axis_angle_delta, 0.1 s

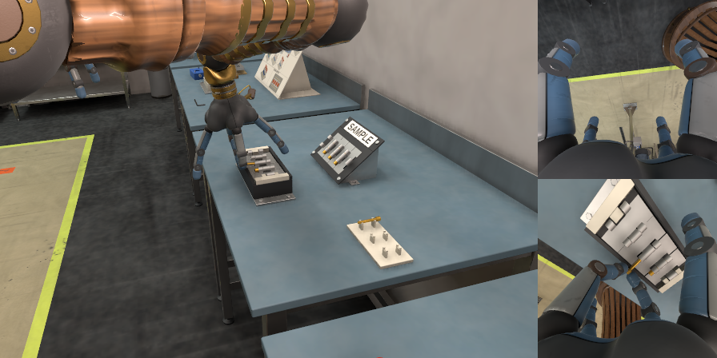R 710 91 66, 11 -9 -99, -61 -79 0, 4, tips 0 -12 178, 119 0 176, -1 12 178, -117 0 177. L 503 524 257, 0 0 -100, 0 -100 0, 195, tips 0 110 179, 110 0 179, 0 -110 179, -110 0 179. Base. Camera -27 -573 521, 70 55 -46, 60 -80 -4

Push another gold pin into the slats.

right position: -0.1 0.0 0.0; gripper: 0.0; thumb: 0.0 1.5 -0.9; index: 0.0 0.0 0.0; middle: 0.2 -1.9 -1.2; ring: 0.0 0.0 0.0
left position: 0.0 0.0 0.0; rotation: 1.00 -0.08 -0.02 0.1
base: 0.0 0.0 0.0
